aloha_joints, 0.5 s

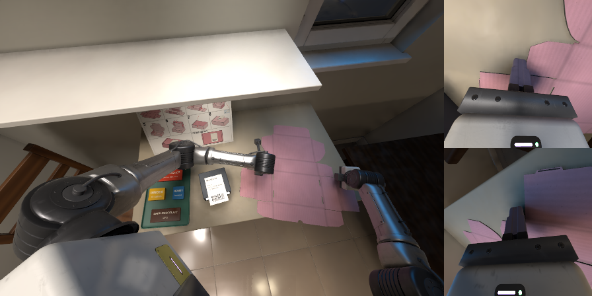R joints 67 21 -90 44 70 -46 -96, 732 -233 798, 41 5 -91, -73 -58 -36, 0. L joints 38 19 -60 95 23 -99 92, 505 94 797, 25 19 -95, 59 -81 0, 0. Torso joints 358. Base. Head 43 63. Camera 206 43 1487, 33 31 -89, 68 -73 0
[0.659, 0.326, -1.054, 1.652, 0.403, -1.736, 1.611, 0.00, 1.169, 0.370, -1.563, 0.772, 1.223, -0.803, -1.676, 0.00, 0.358, 0.000, 0.000, 0.000, 0.753, 1.105]

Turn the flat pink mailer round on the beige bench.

[0.561, 0.258, -1.063, 1.765, 0.317, -1.899, 1.843, 0.00, 1.156, 0.403, -1.544, 0.838, 1.286, -0.797, -1.862, 0.00, 0.358, 0.000, 0.000, 0.000, 0.753, 1.105]
